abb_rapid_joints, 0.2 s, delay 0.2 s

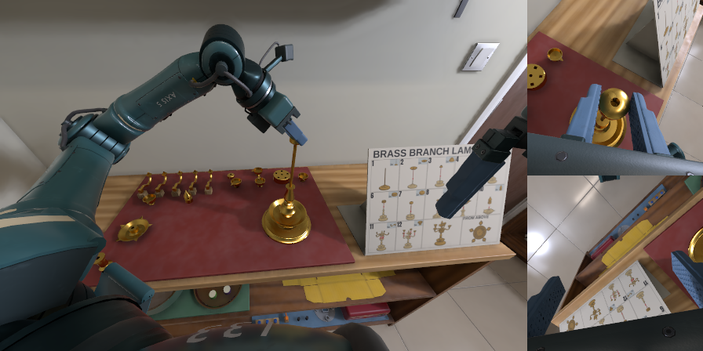R joints 139 43 -100 115 -48 97 -109, 320 -148 343, 0 0 -100, 0 100 0, 110. L joints 90 53 -59 119 -94 77 26, 470 132 320, 53 -45 -72, -65 -76 -1, 30. Torso joints 345. Base. Head 26 37. Camera 108 38 487, 72 35 -60, 44 -90 0
T_ROB_R: MoveAbsJ [138.9,42.6,-99.8,114.5,-47.8,97.2,-108.6], vmax, fine, tool0;
T_ROB_R: g_MoveTo 110.0;
T_ROB_L: MoveAbsJ [90.3,53.3,-59.5,118.8,-93.9,77.4,25.7], vmax, fine, tool0;
T_ROB_L: g_MoveTo 29.7;
Set_torso [345.2];
Set_base [0.0,0.0,0.0];
Set_head [25.8,37.2];

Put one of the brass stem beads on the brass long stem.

T_ROB_R: MoveAbsJ [138.8,42.7,-99.8,114.5,-47.9,97.2,-108.6], vmax, fine, tool0;
T_ROB_L: MoveAbsJ [88.8,53.7,-60.1,119.6,-95.3,76.2,25.9], vmax, fine, tool0;
T_ROB_L: g_MoveTo 0.5;
Set_base [-0.1,-0.1,0.0];
